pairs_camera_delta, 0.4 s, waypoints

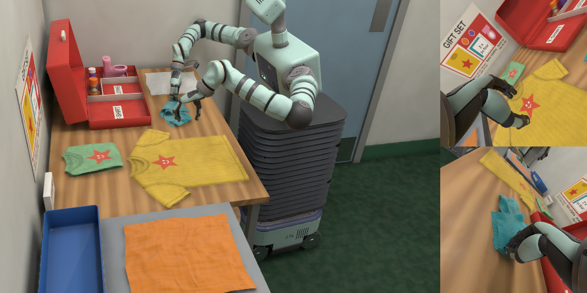R -199 -225 1902, -7 83 55, -24 52 -82, 0, tips 13 36 103, 18 47 105, 3 45 104. L -111 -101 1460, -7 83 55, 99 0 12, 48, tips 13 -9 104, 18 -70 106, 4 -70 106. Base. Camera 1671, 7 -84 -55

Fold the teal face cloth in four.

R: position x=-1 y=+1 z=+1 rotation rx=+0.2 ry=+0.0 rz=+0.1 thumb thumb_x=+1 thumb_y=+10 thumb_z=-4 index index_x=-1 index_y=-9 index_z=-3 middle middle_x=+0 middle_y=-3 middle_z=-1 | L: position x=+0 y=+0 z=+0 grip=-1 thumb thumb_x=+0 thumb_y=+0 thumb_z=+0 index index_x=+0 index_y=+0 index_z=+0 middle middle_x=+0 middle_y=+0 middle_z=+0 | base forward=+0 left=+0 turn_left=+0.0
